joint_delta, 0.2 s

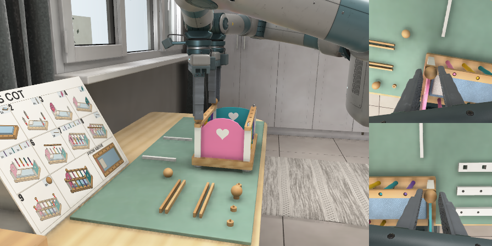R joints 102 42 -95 115 -81 89 -99, 541 -189 163, 0 0 -100, -15 -99 0, 33. L joints 109 27 -104 110 104 -80 99, 541 82 168, 0 0 -100, 32 -95 0, 33. Torso joints 580. Base. Camera 343 985 374, 25 -94 -24, -97 -25 0

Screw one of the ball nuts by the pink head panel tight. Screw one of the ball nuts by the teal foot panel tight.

R484500521499495514111500 L522494465500514530882500 B500500500
